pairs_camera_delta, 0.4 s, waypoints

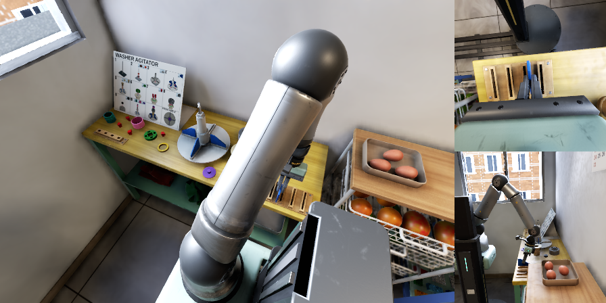R 197 135 747, -14 84 53, -91 -32 26, 4. Camera 712, 0 -63 -77

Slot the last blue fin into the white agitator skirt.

position x=-1 y=-13 z=-14 rotation rx=+0.1 ry=-0.3 rz=-0.4 grip=-3
